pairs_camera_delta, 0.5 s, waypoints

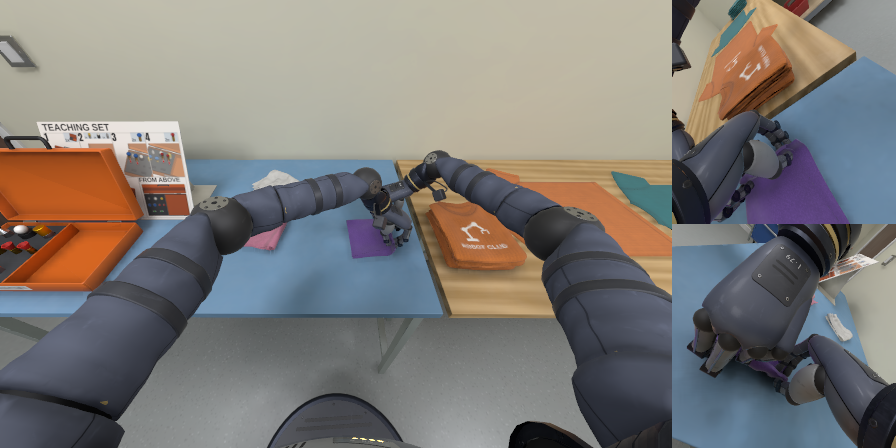R 153 -16 722, -7 70 71, -100 -3 -7, 8, tips 16 37 123, 24 59 125, 6 59 124, -10 41 60, -21 40 54. L 160 55 653, -7 70 71, -100 -1 -9, 3, tips 16 -41 122, 23 -60 124, 6 -59 124, -10 -42 58, -22 -41 52. Base. Head -3 46. Camera 531, 0 -70 -72

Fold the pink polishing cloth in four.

R: position x=+25 y=-4 z=-2 rotation rx=+0.0 ry=+2.5 rz=-2.0 grip=+23 thumb thumb_x=+0 thumb_y=-13 thumb_z=+1 index index_x=+0 index_y=+11 index_z=+1 middle middle_x=+0 middle_y=+10 middle_z=+1 ring ring_x=+0 ring_y=-1 ring_z=+5 little little_x=+0 little_y=-1 little_z=+4 | L: position x=+25 y=-3 z=-2 rotation rx=-0.1 ry=+2.5 rz=-2.4 grip=+28 thumb thumb_x=-1 thumb_y=+17 thumb_z=+2 index index_x=+1 index_y=-10 index_z=+1 middle middle_x=+1 middle_y=-11 middle_z=+1 ring ring_x=+0 ring_y=+1 ring_z=+8 little little_x=+1 little_y=+2 little_z=+7 | base forward=+0 left=+0 turn_left=+0.0
